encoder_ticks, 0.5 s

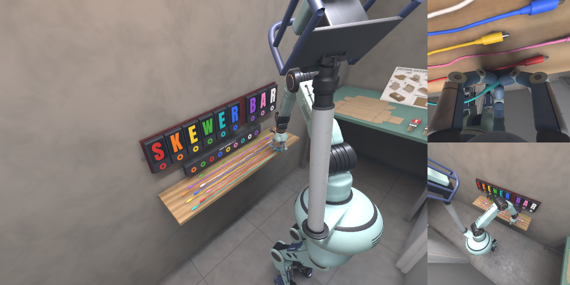R joints 32 39 107 9 28 92, 387 -259 805, 0 0 -100, -66 -75 0, 9, tips 0 -13 132, 9 5 130, -12 8 132. Torso joints 271. Base. Camera -243 711 1661, 68 -47 -56, -62 -78 -10
2410,2497,3260,2154,2363,3092,9,0,-13,132,9,5,130,-12,8,132,271,0,0,2048

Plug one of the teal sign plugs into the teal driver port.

2409,2502,3260,2155,2357,3091,0,0,-9,129,9,4,130,-7,3,128,271,0,0,2048
